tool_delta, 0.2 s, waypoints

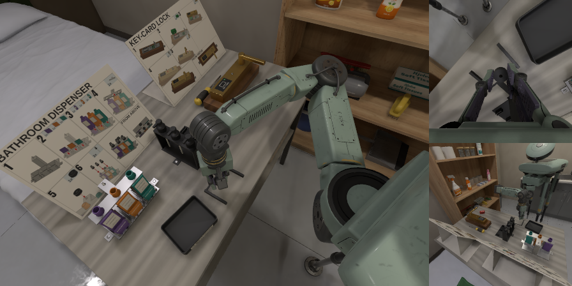R -44 650 296, 0 100 0, -97 0 -24, 26. Base. Camera 1509, -7 83 55, 100 9 0

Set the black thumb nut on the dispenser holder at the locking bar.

R498518489500500458495 B500500500
